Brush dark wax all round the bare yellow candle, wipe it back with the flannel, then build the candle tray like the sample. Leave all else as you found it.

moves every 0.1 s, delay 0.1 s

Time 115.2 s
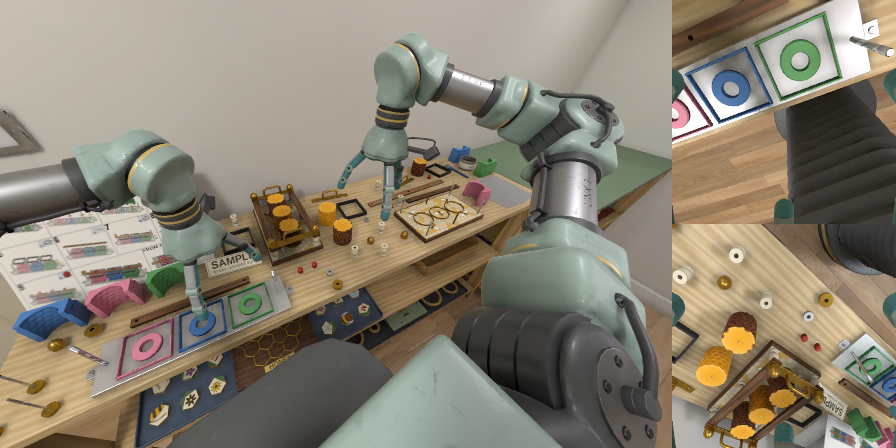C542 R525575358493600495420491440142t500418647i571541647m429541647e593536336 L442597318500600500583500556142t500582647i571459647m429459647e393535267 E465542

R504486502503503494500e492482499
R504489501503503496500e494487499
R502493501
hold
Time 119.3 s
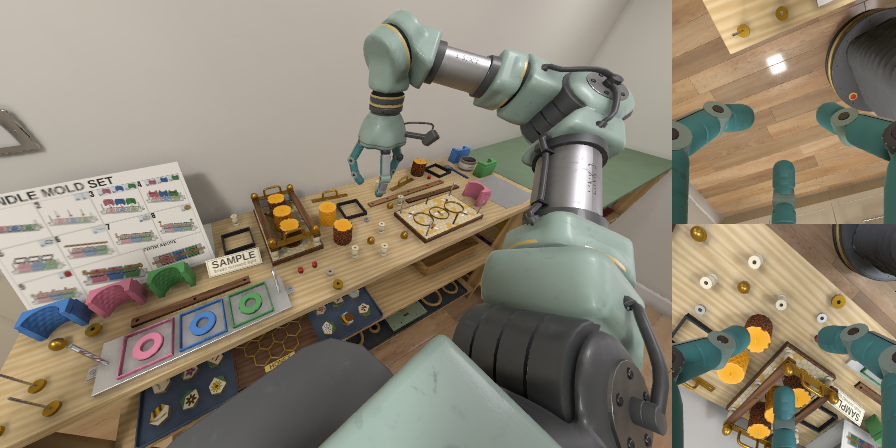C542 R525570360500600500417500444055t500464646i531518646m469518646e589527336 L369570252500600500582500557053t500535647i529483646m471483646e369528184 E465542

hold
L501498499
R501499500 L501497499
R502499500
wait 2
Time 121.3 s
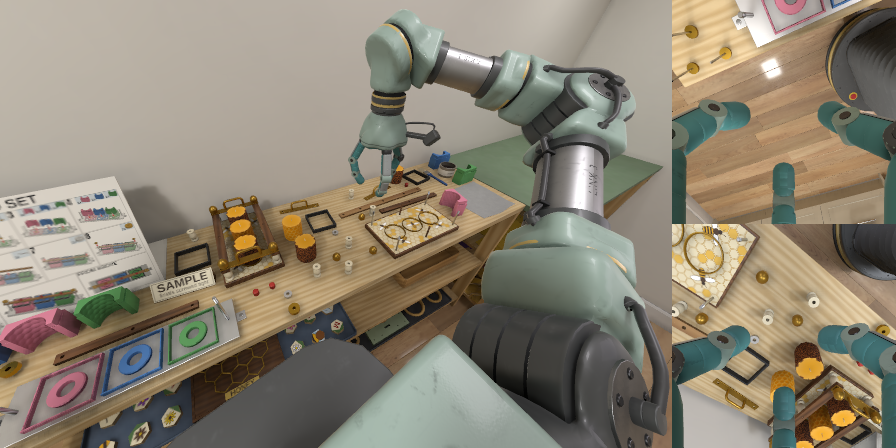C542 R526570360500600500417500444055t500464646i531518646m469518646e590528336 L369570253500600500582500557055t500536647i531482646m469482646e369528184 E465542

B498435494
B499435494
B499438495
L500499499 B499442496
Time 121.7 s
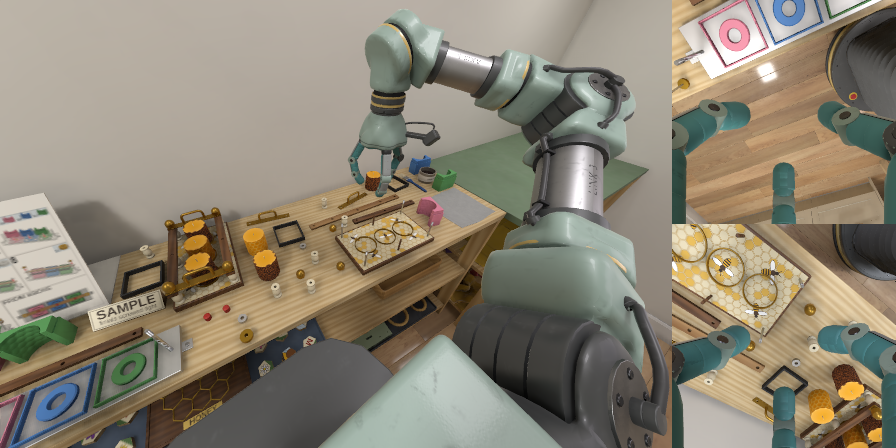C542 R525570360500600500417500444055t500464646i531518646m469518646e589528336 L369569252500600500582500557055t500536647i531482646m469482646e368528184 E465542

B499447496
B499453496
B499461496
B499469497
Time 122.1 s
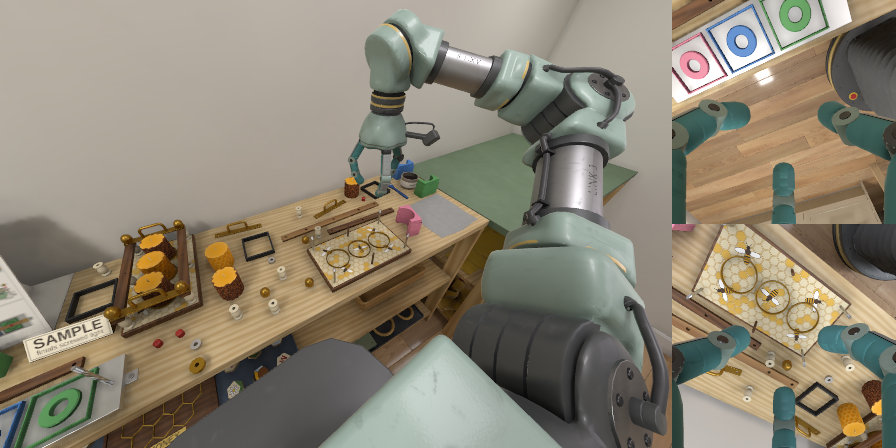C542 R525570360500600500417500444055t500464646i531518646m469518646e590527336 L369569252500600500582500557055t500536647i531482646m469482646e369528184 E465542

B499478498
B500488499
B500495500
B500493500
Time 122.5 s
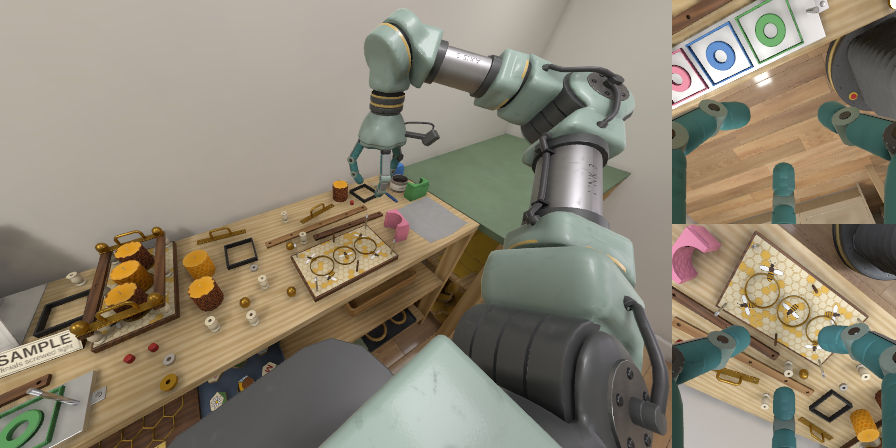C542 R525570360499600500417500444055t500464646i531518646m469518646e588527336 L368569252500600500582500557055t500536647i531482646m469482646e367528183 E465542

B501484498
B501474497
B502465496
B502456495
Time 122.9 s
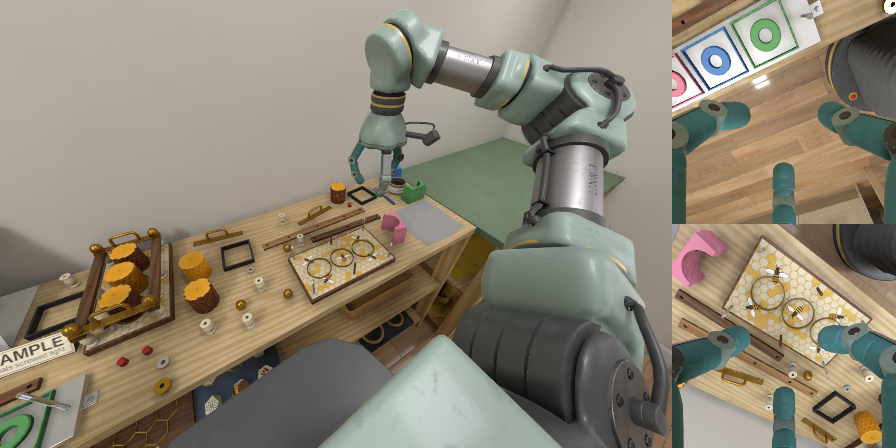C542 R526569361501600501417501444055t500464646i531518646m469518646e592528338 L369570253501600501582499557055t500536647i531482646m469482646e371528186 E465542

B502449494
B502444494
B503440493
B503437493
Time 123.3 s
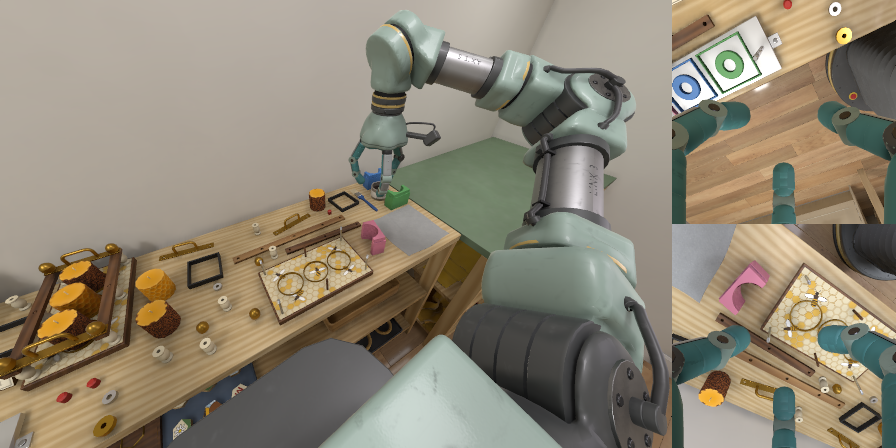C542 R526570360500600500417500444055t500464646i531518646m469518646e593528338 L369569252500600500582500557055t500536647i531482646m469482646e371528186 E465542

B503436493
B503436493
B503437492
B503440493
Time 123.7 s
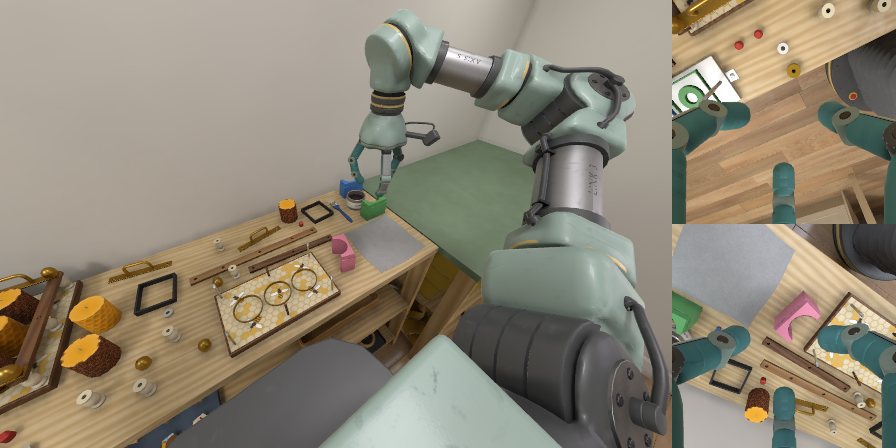C542 R525570360500600500417500444055t500464646i531518646m469518646e590527336 L369569252500600500582500557055t500536647i531482646m469482646e369528184 E465542

B502444494
B502450495
B502457495
B502465496
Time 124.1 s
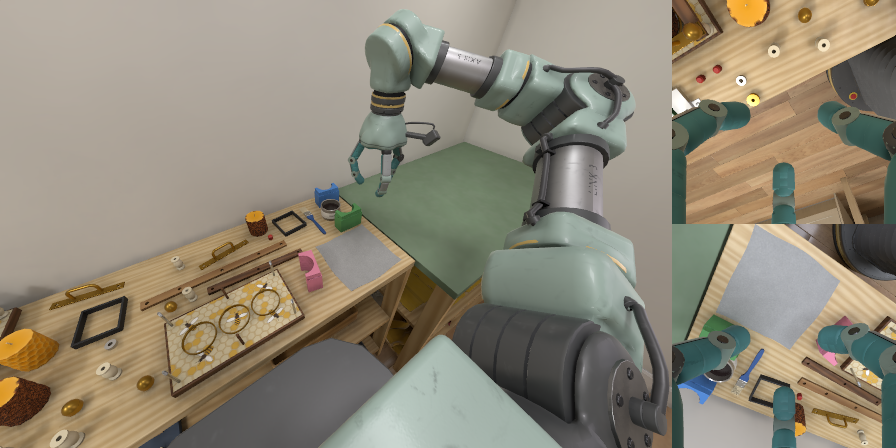C542 R525570360499600500417500444055t500464646i531518646m469518646e591527337 L369569252500600500582500557055t500536647i531482646m469482646e369528185 E465542

B501474497
B501484498
B500493499
hold
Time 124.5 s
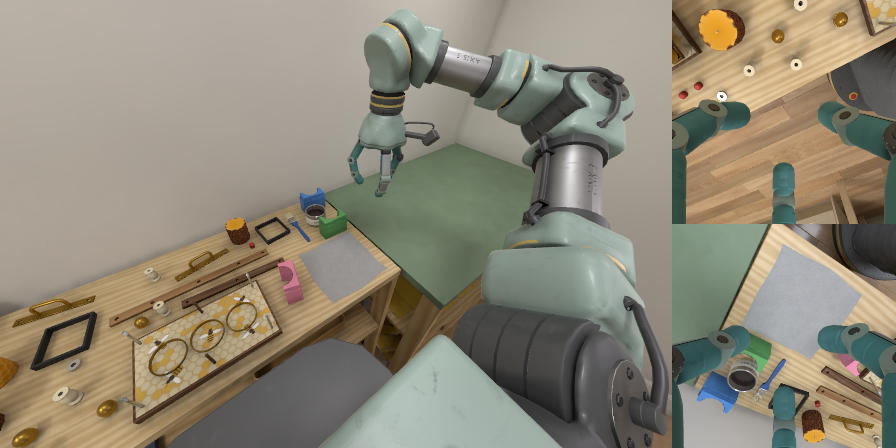C542 R525570360499600500417500444055t500464646i531518646m469518646e588527335 L368569252500600500582500557055t500536647i531482646m469482646e367528183 E465542

hold
hold
hold
hold
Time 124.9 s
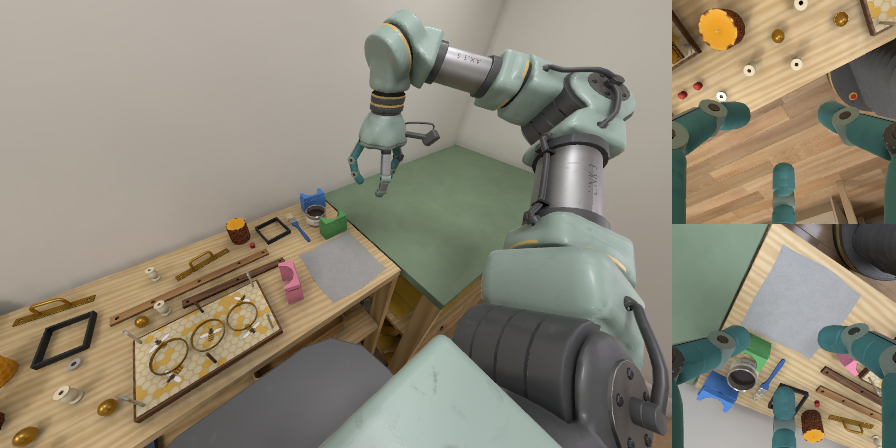C542 R525569360500600500417500444055t500464646i531518646m469518646e590528337 L369570252500600500582500557055t500536647i531482646m469482646e369528184 E465542

E505500
E522500
E550499
E582498
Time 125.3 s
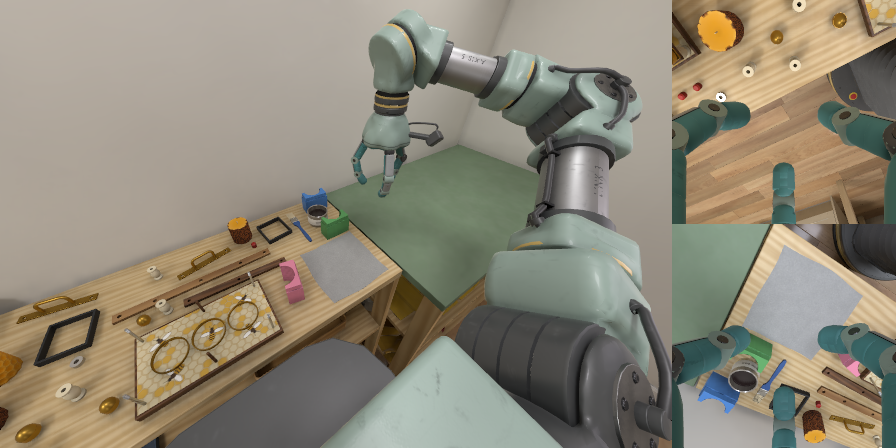C542 R529570360500600500416500446055t500464646i531518646m469518646e592528334 L369569256500600500584500555055t500536647i531482646m469482646e367528187 E466542

E611498
E635497
E651497
E658497
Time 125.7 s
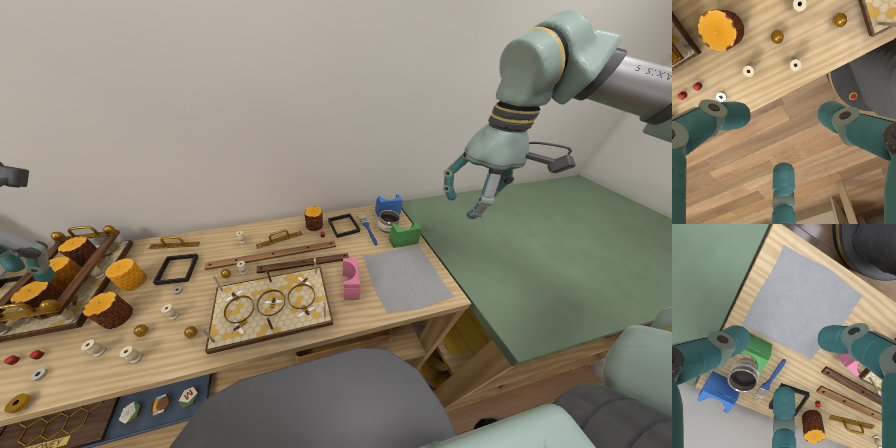C541 R588570330500600500400500493055t500464646i531518646m469518646e632528276 L399570316500600500600500508055t500536647i531482646m469482646e364528257 E495541

E656497
E645497
E625497
E598498
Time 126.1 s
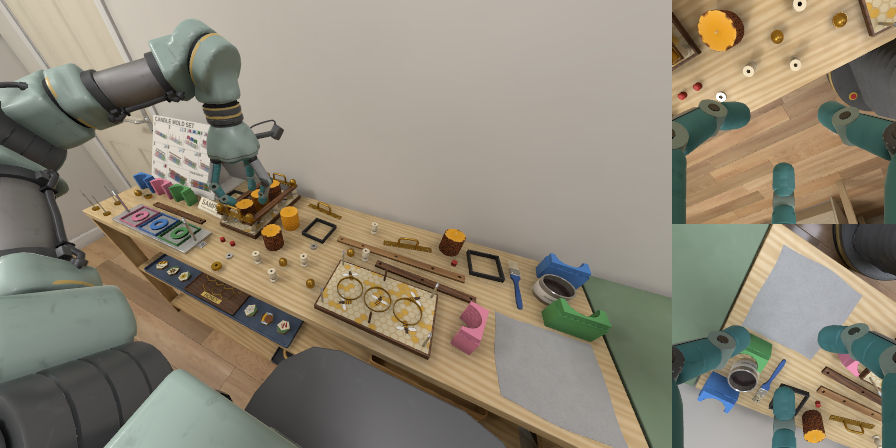C541 R630570264500600500413500550055t500464646i531518646m469518646e636528195 L464570358500600500587500451055t500536647i531482646m469482646e402529328 E529540

E565499
hold
hold
hold
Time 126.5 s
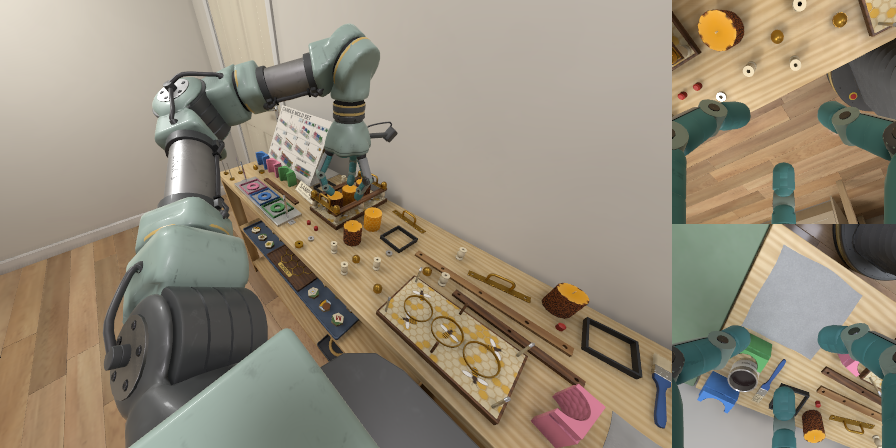C540 R634570218500600500435500576055t500464646i531518646m469518646e616528151 L510570362500600500565500424055t500536647i531482646m469482646e442529356 E549540

hold
hold
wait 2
E492500
E470503
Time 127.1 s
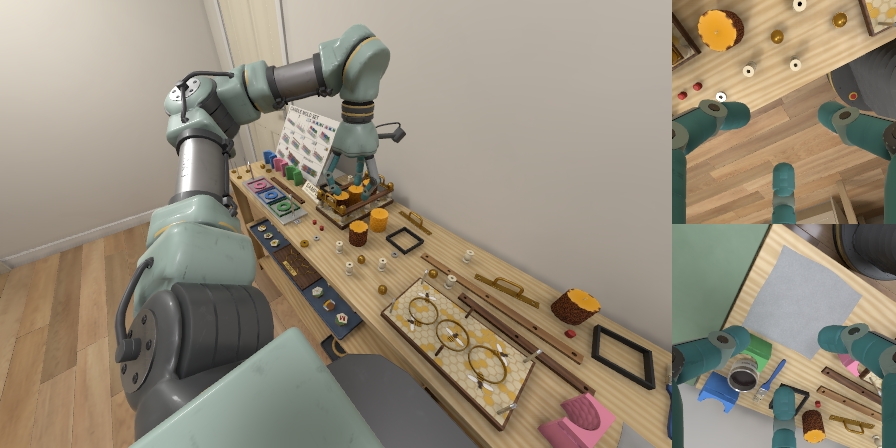C540 R633570216500600500437500577055t500464646i531518646m469518646e615528150 L512570362500600500564500423055t500536647i531482646m469482646e444529356 E550540

E438506
E404509
E378511
E366512
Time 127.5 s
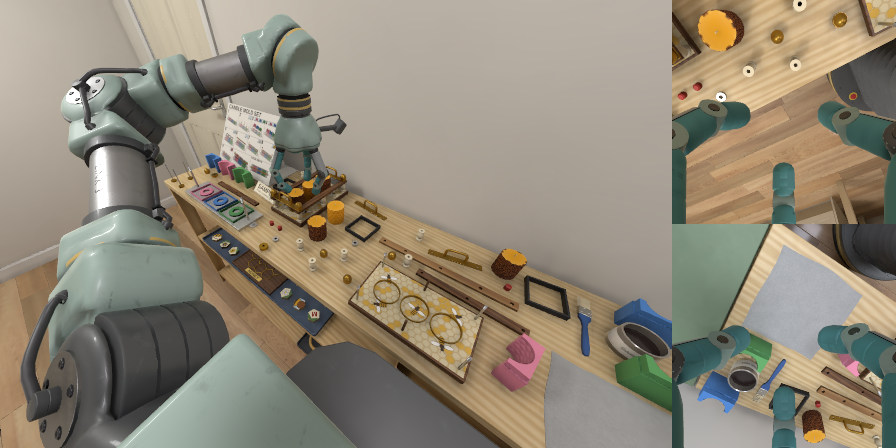C542 R632570253500600500418500557055t500464646i531518646m469518646e632528184 L475570360500600500583500444055t500536647i531482646m469482646e411528336 E534542

E369512
E387511
E417508
hold
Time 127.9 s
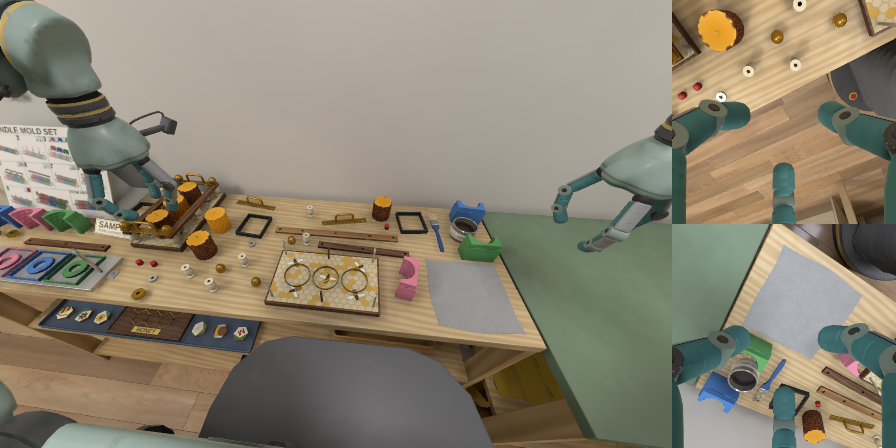C545 R601569318500600500400500506055t500464646i531518646m469518646e637527259 L411568329500600500600500495055t500536647i531482646m469482646e369527275 E503544

hold
hold
hold
hold
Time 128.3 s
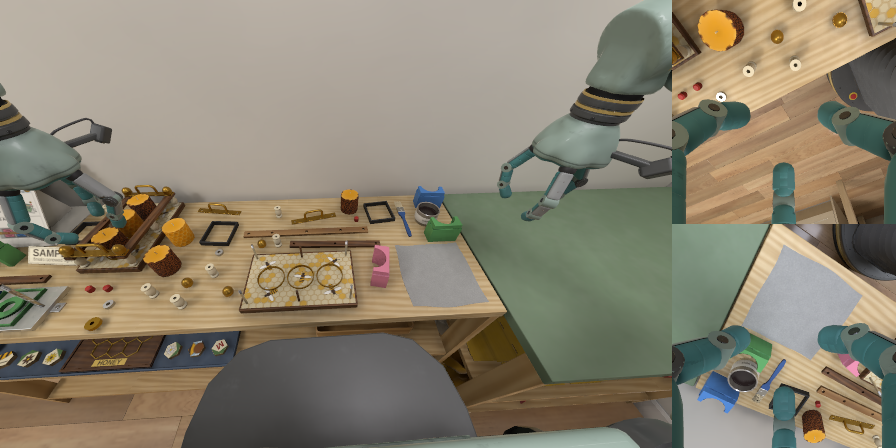C545 R590568329500600500400500495055t500464646i531518646m469518646e632526275 L400568318500600500600500506055t500536647i531482646m469482646e364527260 E496545

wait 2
R495502504t500493500i506503500m494503500
R488507510t500489500i510506500m490505500
R478514519500499500500i509505500m491505500
R469520527
R459526536t500498500
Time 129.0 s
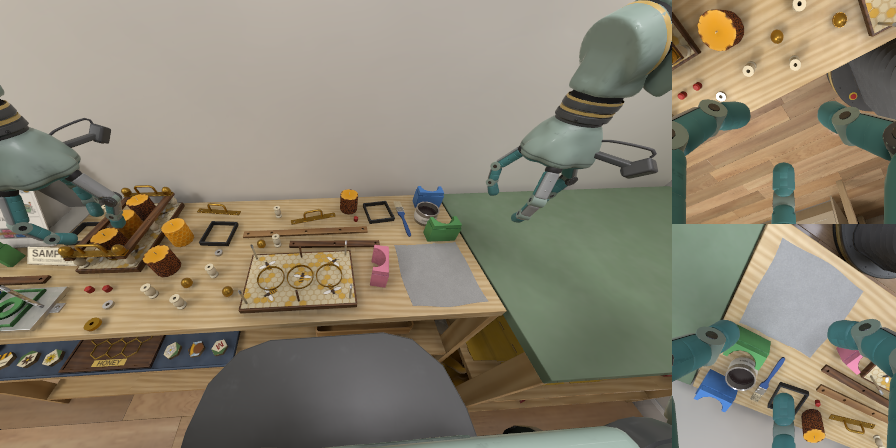C545 R587571332500600500400500495073t500455646i539522647m461522646e630526278 L400568318500600500600500506055t500536647i531482646m469482646e364527260 E496545

R452531542500499500500
R448534546500498500500
R447535547
R447535547501498501500
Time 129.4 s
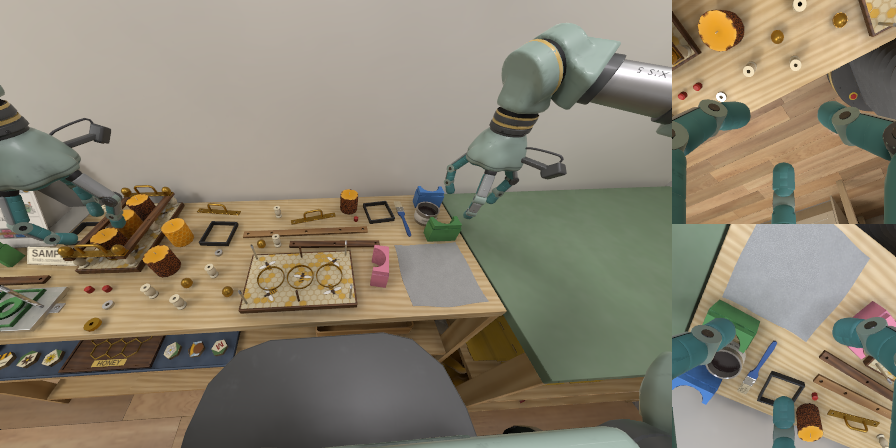C545 R573580345501600499400501493078t500453646i541523646m459523646e620528294 L400568318500600500600500506055t500536647i531482646m469482646e364527260 E496545

R447535547
R447535547
R447536547501499500500
R448535547501498500500
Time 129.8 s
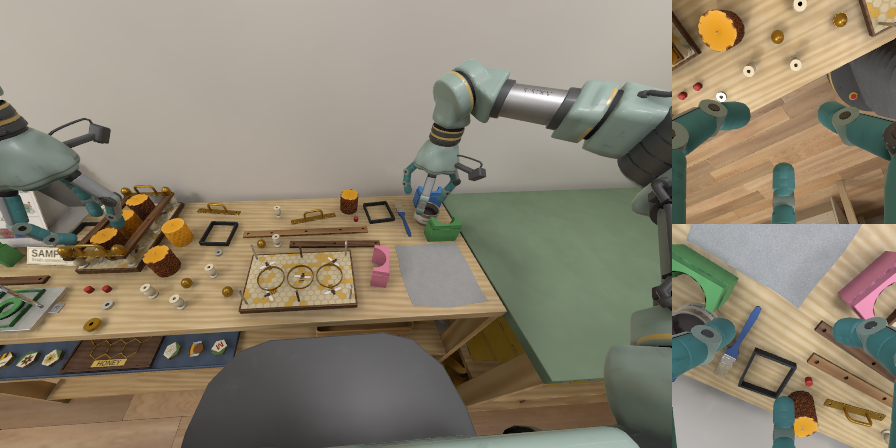C545 R555592362500600499400500492078t500453646i541523646m459523646e604533310 L400568318500600500600500506055t500536647i531482646m469482646e365527259 E496545

R449534546
R453531542
R459527536501499500500
R470520528
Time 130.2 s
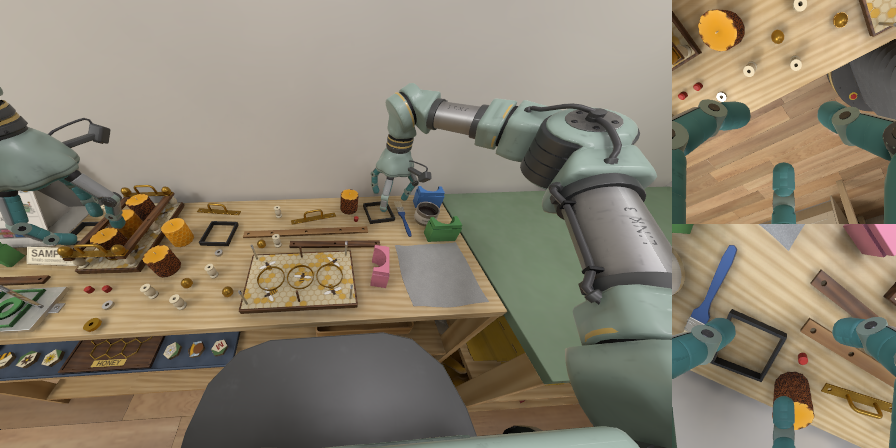C545 R538604377500600499401500490078t500453646i541523646m459523646e582541322 L400568318500600500600500506055t500536647i531482646m469482646e365527259 E496545

R479513520
hold
R496502504
hold
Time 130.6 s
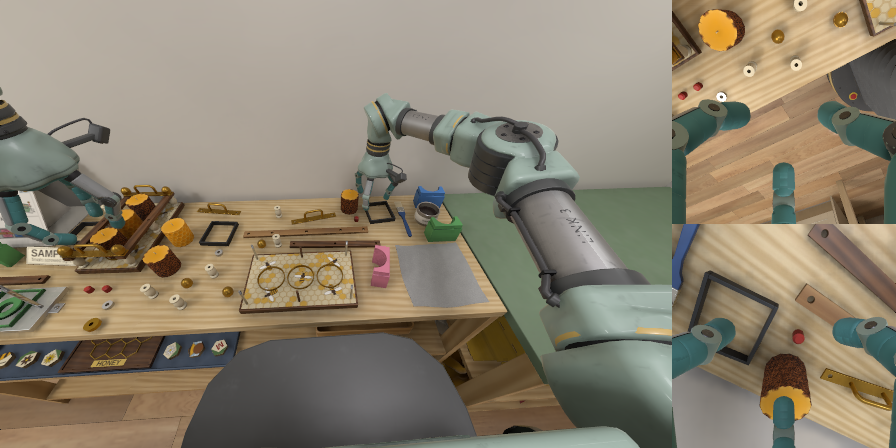C545 R530610385500600499401500489078t500453646i541523646m459523646e568546326 L400568318500600500600500506055t500536647i531482646m469482646e365527259 E496545

hold
hold
hold
B500502504
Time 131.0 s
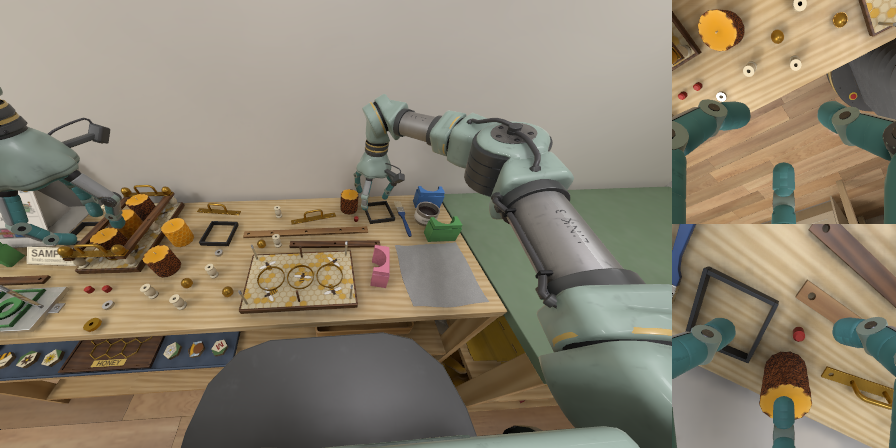C545 R529611386500600500401500489078t500453646i541523646m459523646e567546326 L400568318500600500600500506055t500536647i531482646m469482646e365527259 E496545

B501509517
B502517534
B502525550
B502530560
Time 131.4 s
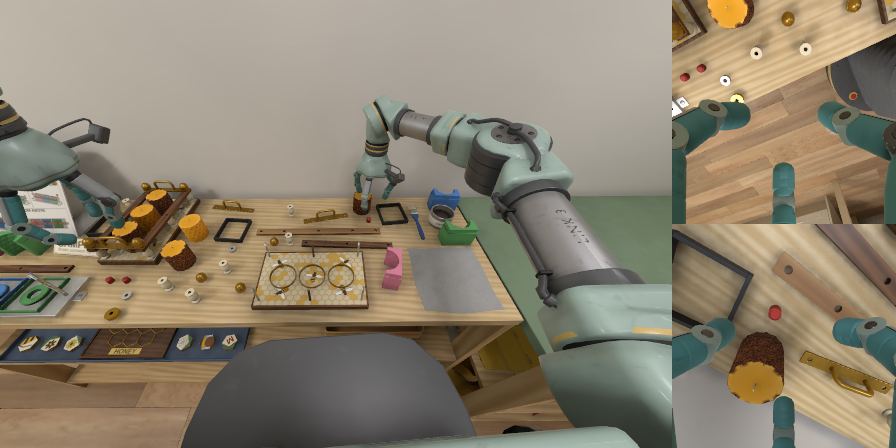C545 R528611386500600500401500489078t500453646i541523646m459523646e568546325 L400568318499600500600501506055t500536647i531482646m469482646e365527261 E496545

B502532565
B502531563
B502527555
B502520542
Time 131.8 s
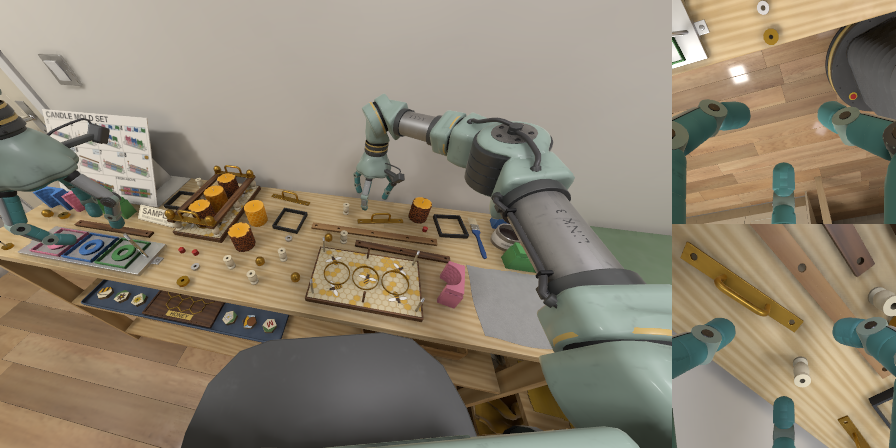C545 R529611386501600500401501489078t500453646i541523646m459523646e572546324 L401569317501600500600499506055t500536647i531482646m469482646e368527261 E496545

B501512525
B501505512
B503507514
B506514529
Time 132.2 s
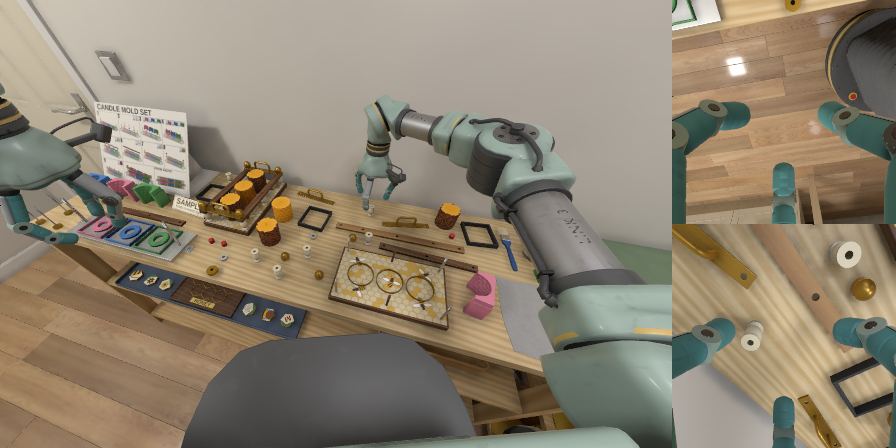C545 R530611386500600500401500489078t500453646i541523646m459523646e567546326 L401568318500600500600500506055t500536647i531482646m469482646e364527260 E496545

B509523546
B511529558
B513533564
B512532563
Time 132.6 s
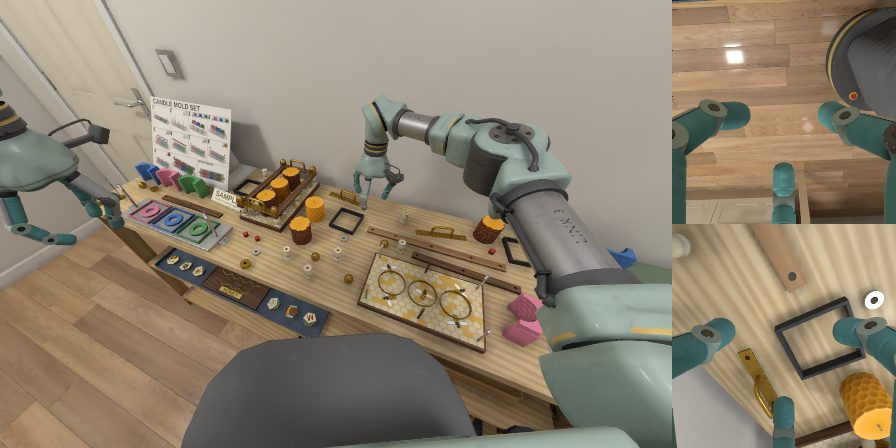C545 R529611386500600500401500489078t500453646i541523646m459523646e566546326 L400569318500600500600500506055t500536647i531482646m469482646e365527258 E496545

B511527555
B508521543
B505513527
hold
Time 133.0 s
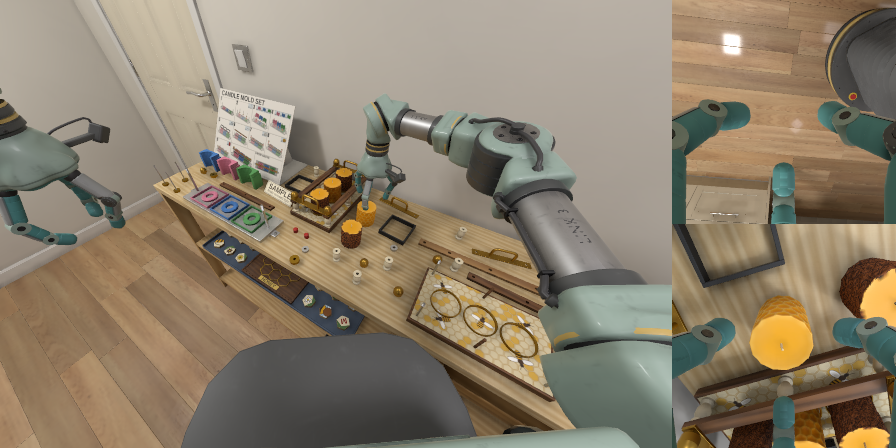C545 R530610386501600500401501489078t500453646i541523646m459523646e570546326 L401568317501600500600499506055t500536647i531482646m469482646e367527259 E496545

hold
hold
hold
hold
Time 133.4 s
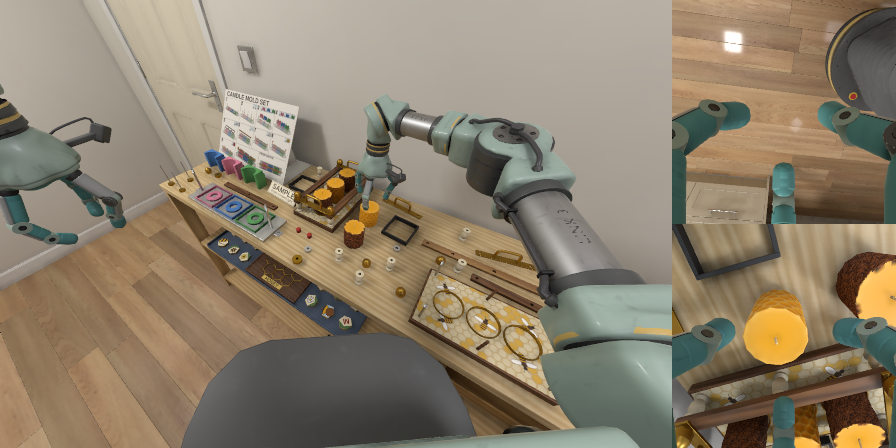C545 R529611386500600500401500489078t500453646i541523646m459523646e567546326 L401568318500600500600500506055t500536647i531482646m469482646e364527259 E496545

hold
hold
hold
hold
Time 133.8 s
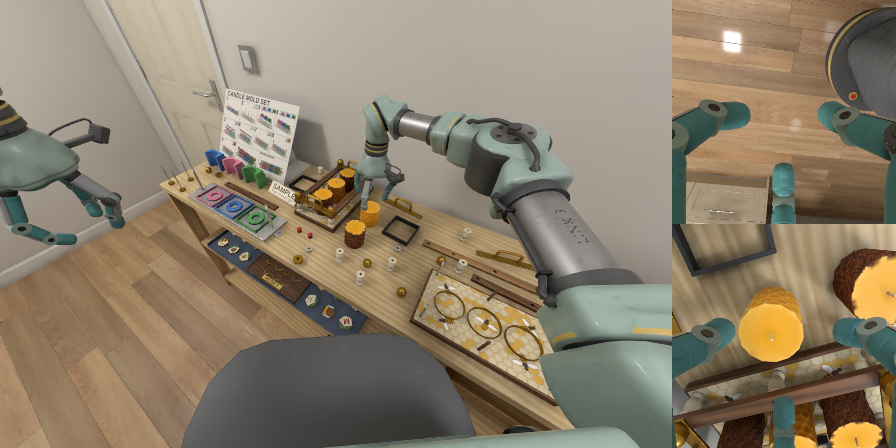C545 R529611386501600500401501489078t500453646i541523646m459523646e567546326 L400569318500600500600500506055t500536647i531482646m469482646e365527259 E496545

R505505500 L502498499
R506511501500501500500
R508521502
R508525502500501501500
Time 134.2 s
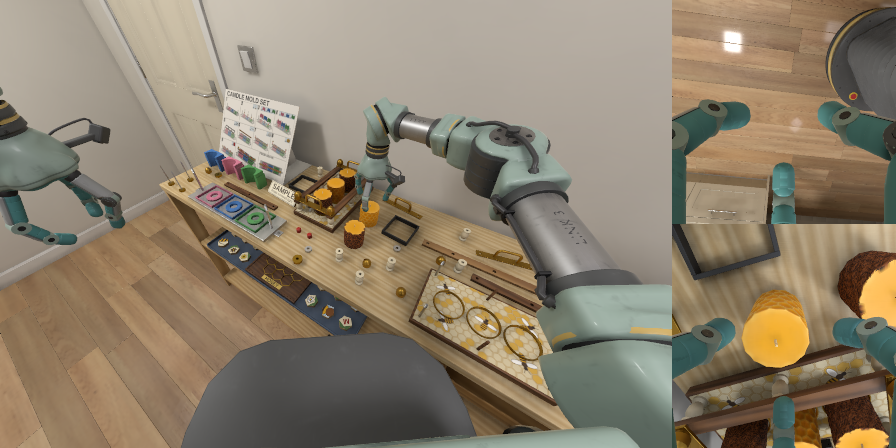C545 R530613387500600500401500490078t500453646i541523646m459523646e567547326 L400568318500600500600500506055t500536647i531482646m469482646e365527259 E496545

R506526501
R504521500
R502513499
hold
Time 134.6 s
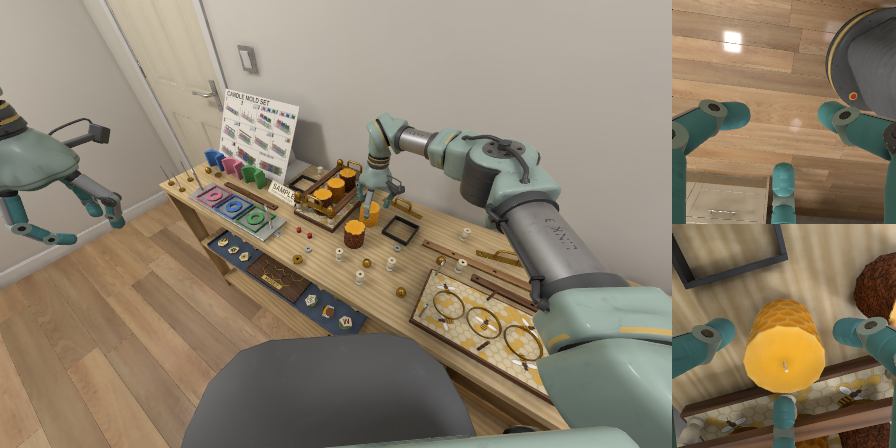C545 R532621387500600499400500490078t500453646i541523646m459523646e567553326 L400568318500600500600500506055t500536647i531482646m469482646e365527259 E496545

hold
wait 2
Rt500505500i496498500m504498500
hold
Rt500505500i496497500m504498500
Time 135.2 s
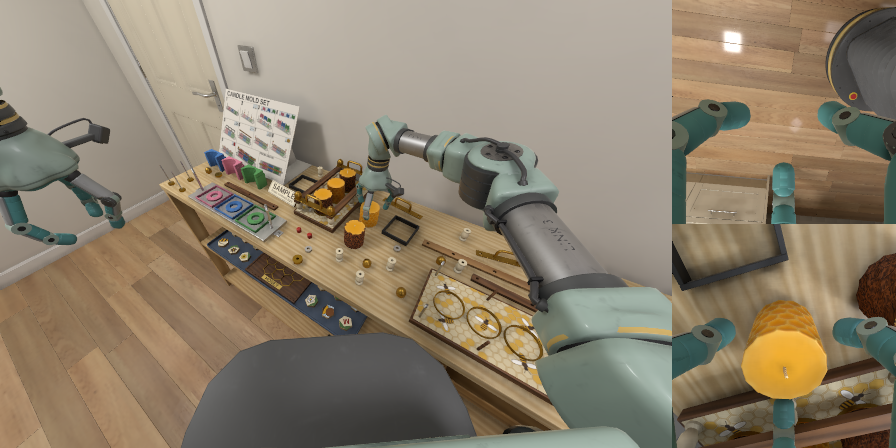C545 R532622387500600500400500490074t500456647i539523646m461523646e567554327 L400568318500600500600500506055t500536647i531482646m469482646e365527259 E496545

Rt500505500i496497500m504498500
Rt500505500i496498500m504498500
Rt500505500i496498500m500500501
Rt500505500i496498500m499500500
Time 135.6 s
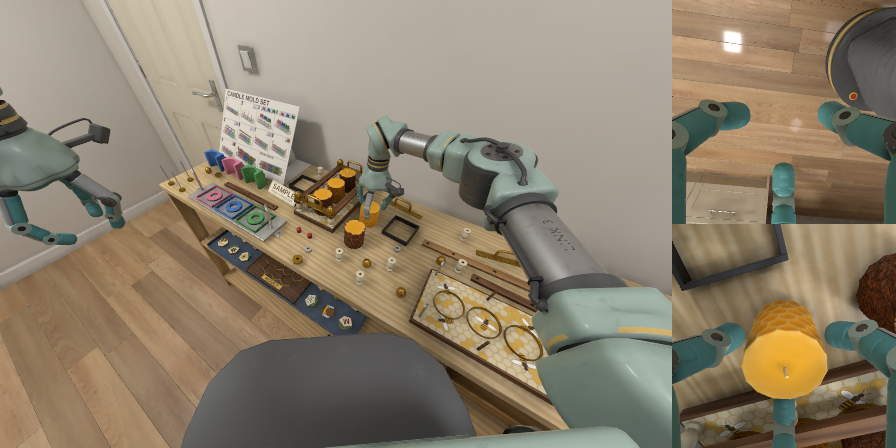C545 R532622387500600500400500490063t500462647i535520647m464521647e567554327 L400568318500600500600500506055t500536647i531482646m469482646e365527259 E496545

Rt500505500i496498500
Rt500499500i496498500
Rt500503499i496497499m505497499
Rt500510497i489493496m514492497
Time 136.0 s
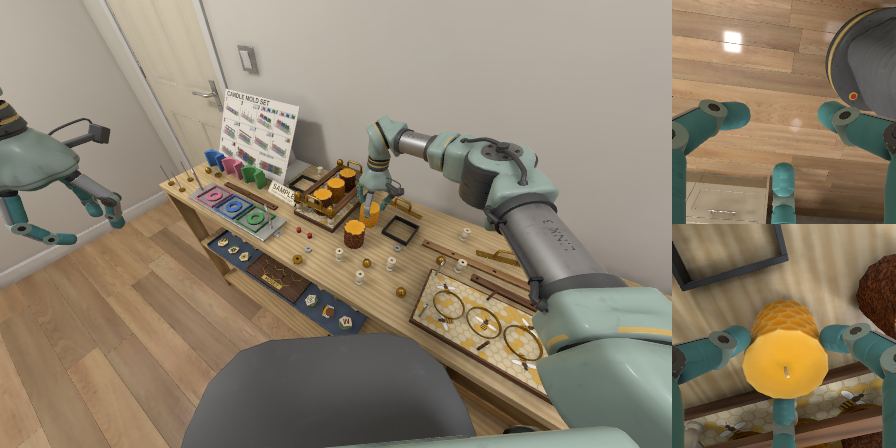C545 R532622387500600500400500490061t500464647i531519647m463521647e567554327 L400568318500600500600500506055t500536647i531482646m469482646e365527259 E496545

Rt500517495i481489493m521488494
Rt500517495i479488492m522488493
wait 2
Ri480489492m521487493
hold
Lt500507502i506497502m494497502
Lt500521504i519489504m481489504
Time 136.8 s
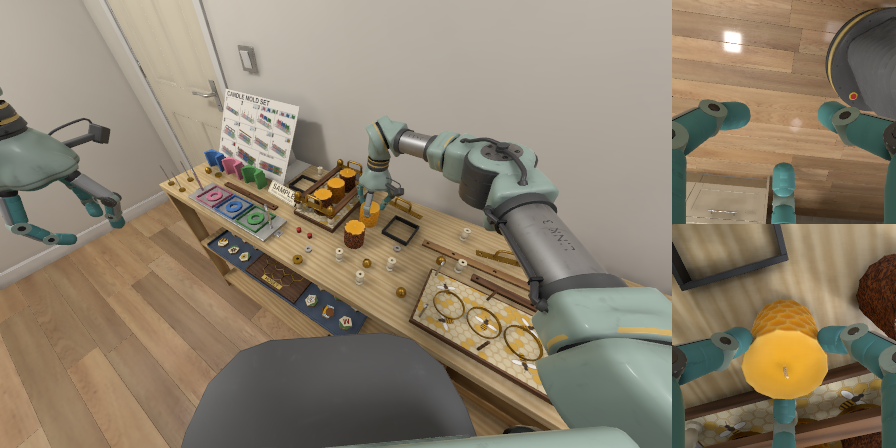C545 R532622387500600500400500490056t500466646i530517646m465520646e567554327 L400568318500600500600500506058t500537647i532481647m468481647e365527259 E496545

Lt500534502i532482502m468482502
Lt500537498i533481498m467481498
Lt500524496
Lt500513497i511494497m489494497
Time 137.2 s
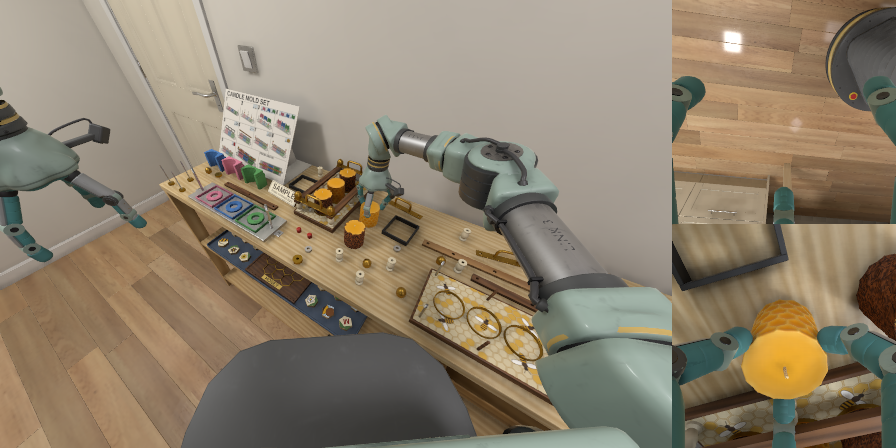C545 R532622387500600500400500490056t500466646i530517646m465520646e567554327 L400568318500600500600500506133t500575649i564463649m436463649e365527259 E496545

hold
hold
hold
R501490498 L503500501500495500500t500494500i497502500m503502500
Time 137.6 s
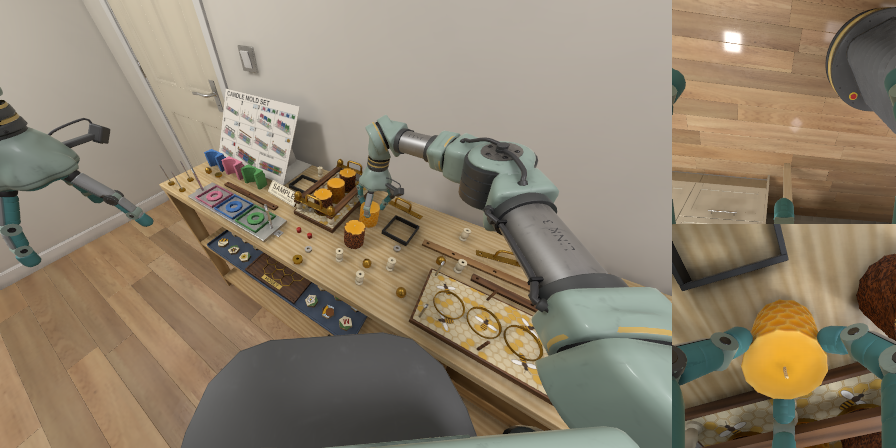C545 R532622387500600500400500490056t500466646i530517646m465520646e567554327 L400568318500600500600500506142t500583647i571459647m429459647e365527259 E496545

R501480498 L505503505500488500500t500487500i490506500m510506500
R501464494501502500500 L509506510500478500500
R502451488500505500500 L512509515500469499500t500491499i491505499m509505499
R504442474500511500500 L516512519500461499500t500494499i491505499m509505499
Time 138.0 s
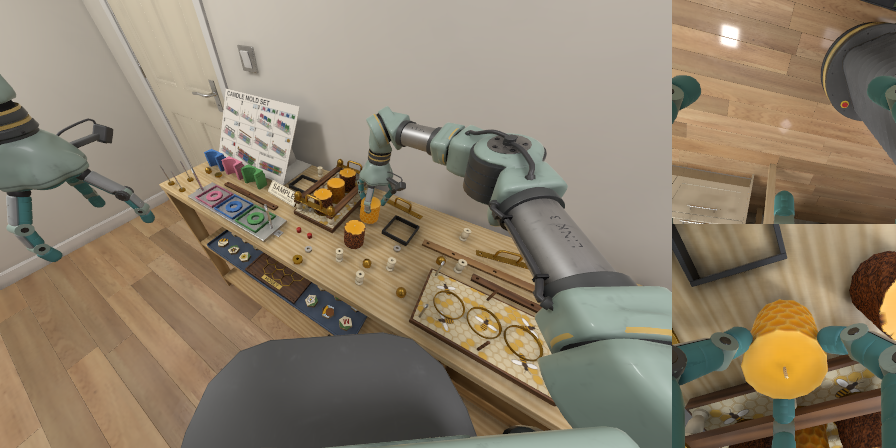C545 R532616387500600500400500492056t500466646i530517646m465520646e568550326 L402570320500600500598500522125t500570647i561465647m439465647e365527261 E496545

R505438460500517500500 L518514522501455499500t500495500i491505500m509505500
R507438449500522500500 L519515524500451499500t500494500i490506500m510506500
R507438444500524500500 L519515525500449499500t500493500i490506500m511506500
R507438442499525500500 L519515525500449498500t500492500i490506500m510506500
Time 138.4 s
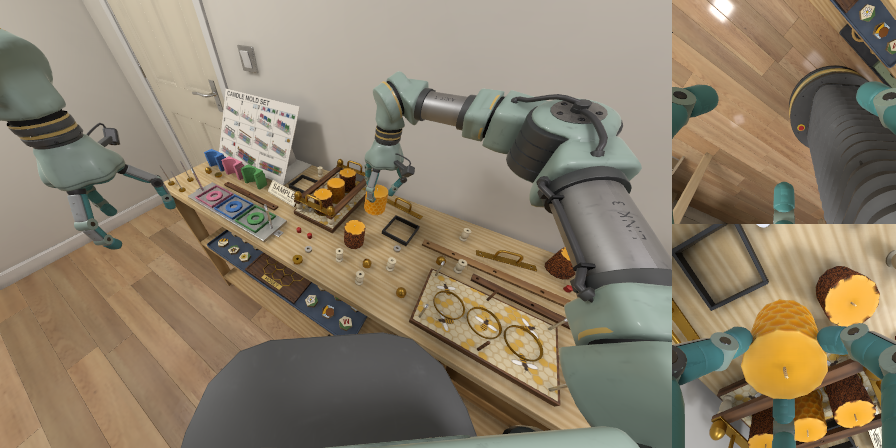C545 R533596374500600501401500511056t500466646i530518646m465520646e579537322 L407575328502600500574499567102t500563647i550471647m450472647e368529268 E496545

R507440443499524500500 L519516525500449498500t500492500i490506499m510506499
R506448449499522500500 L519516526500449499500t500492500i490506495m510506495
R505460458499518500500i480490493 L519516526500449499500t500492500i489506491m511506491
R504482472499512500500 L519515526500449499500t500492500i488507487m512507487
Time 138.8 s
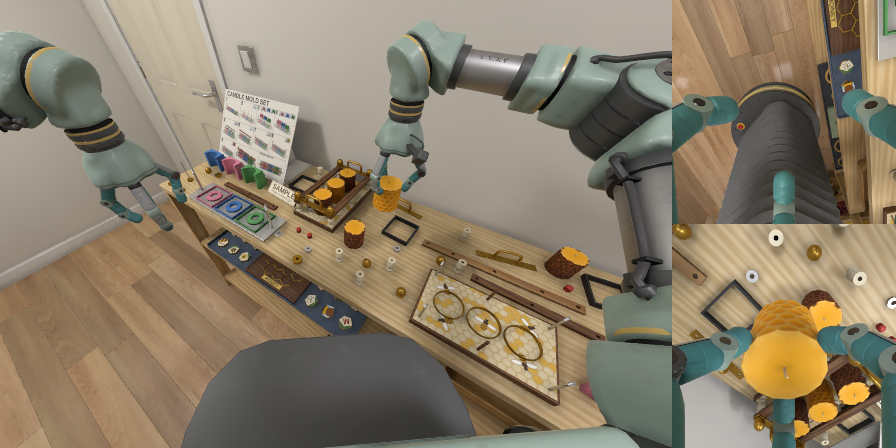C545 R535576356500600501408500539056t500466646i530518646m465520646e592524314 L414581338503600501518498598071t500551647i535480642m466480642e373534280 E496545

R502500485 L519515525499449498500t500488495i490506491m510506491
R502508494 L519516525499449498500t500488492i491505495m509505495
R501506498 L519516525499449498500t500489489i491505498m509505498
L519516525499449498500t500488490i495503499m505503499
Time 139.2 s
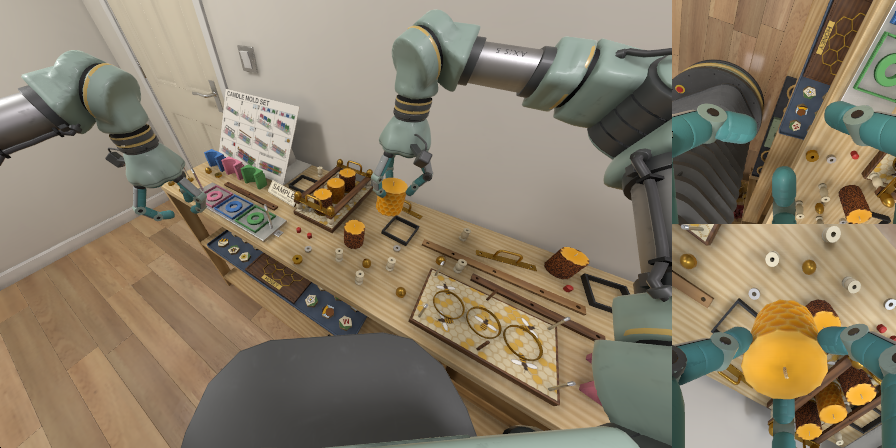C545 R535577352500600500410500544056t500466646i530518646m465520646e593524313 L420586345504600502468500595046t500538640i524486633m476487633e376537286 E496545

L518515525499449498500t500490494i496502500m504502500
L518515525499449497500t500493497i498501500
L519515525498449497500t500495499
L519516525498449497500t500495500
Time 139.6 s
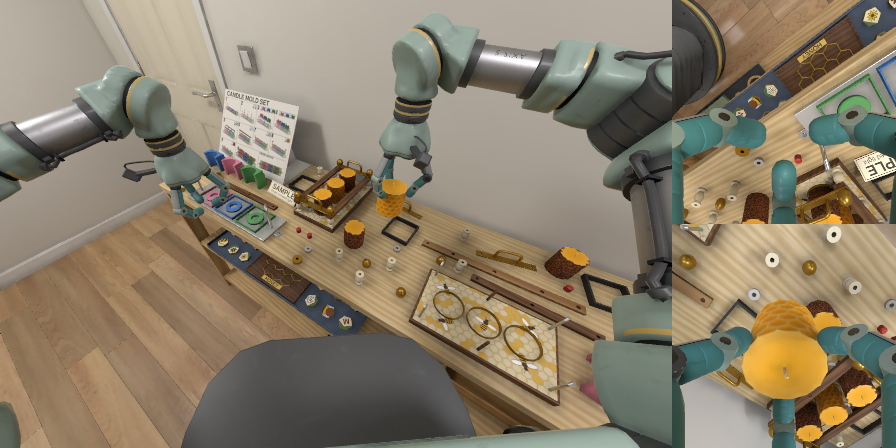C545 R535577352500600500410500544056t500466646i530518646m465520646e593525313 L426592354505600503421503561031t500526632i519489633m481489633e382543294 E496545

L519516525498449498500t500495500
L519516525498449498500t500497499i497502498m504502498
L518515524498450498500t500499500i499500500m501500500
L517514522498454497500m499500500
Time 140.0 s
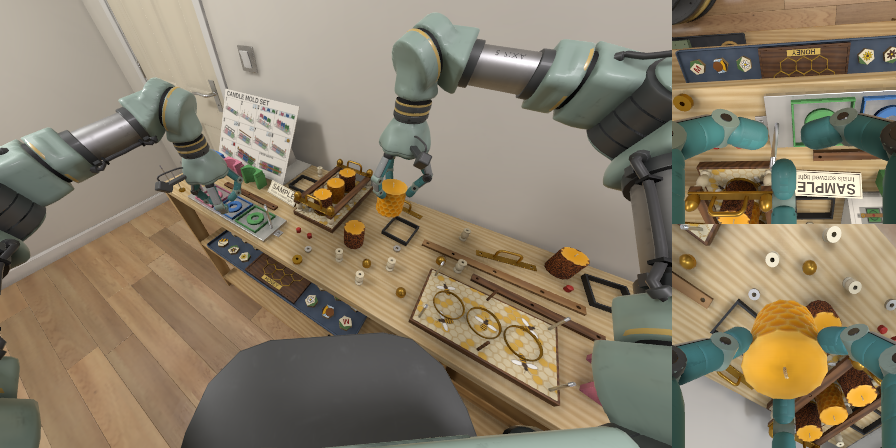C545 R535577352500600500410500544056t500466646i530518646m465520646e593525313 L432597363506600503400506507025t500521632i517490632m483490632e389548301 E496545

L515512520498459497500t500500501i501499501m498499501
L511509515498468498500
L508506510499477499500
L505503505500487500500
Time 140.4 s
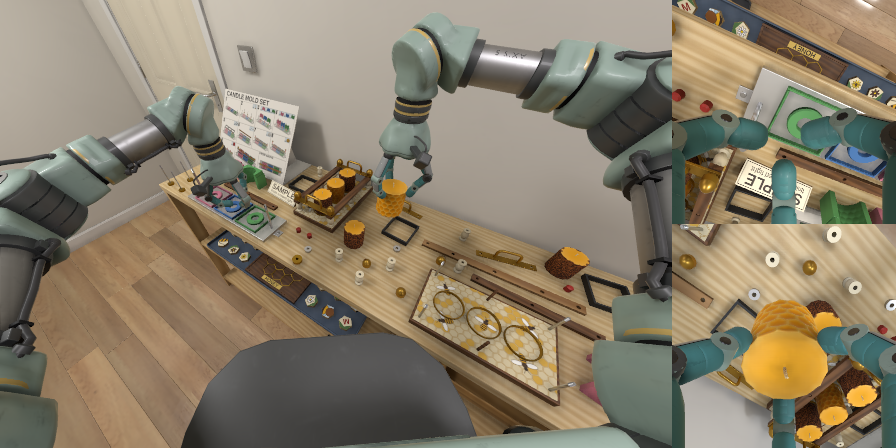C545 R535577352500600500410500544056t500466646i530518646m465520646e593525313 L437602369508600503408508463026t500521633i518489632m482489633e396553306 E496545

L503501501500494500500
L501499500
L500498499
hold
hold
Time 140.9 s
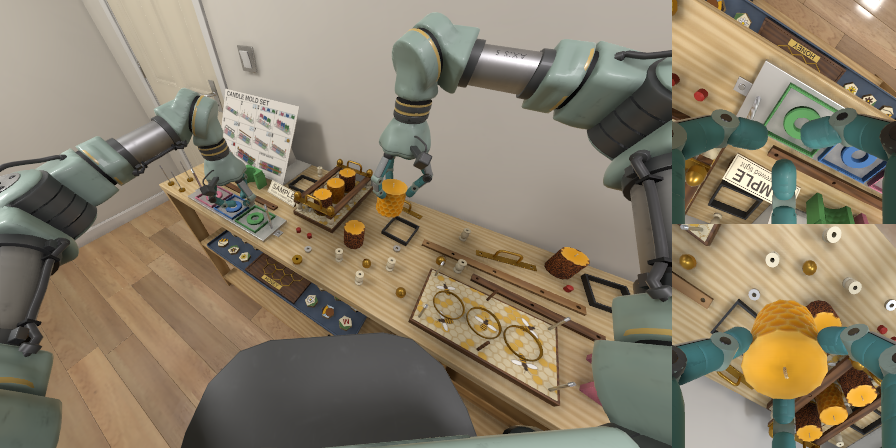C545 R535577352500600500410500544056t500466646i530518646m465520646e593525313 L437603371507600504411508455026t500521633i518489632m482489633e398554308 E496545

hold
B500499499
B496494490
B490485473
B484475456
